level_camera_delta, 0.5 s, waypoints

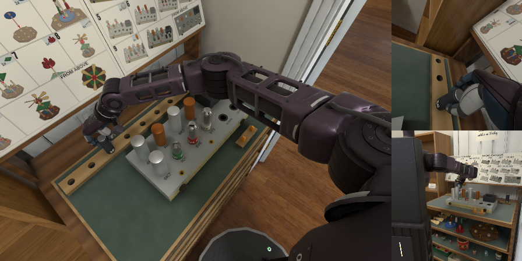R -293 534 323, 0 100 0, -98 0 -18, 24, tips 13 19 105, 20 55 106, 5 56 106, -9 34 55, -18 33 50. Base. Camera 614, -1 83 56, 100 1 0

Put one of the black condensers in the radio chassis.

R500501500500500500482t503527491i498484495m499489495r500500495l501501495 B500500500
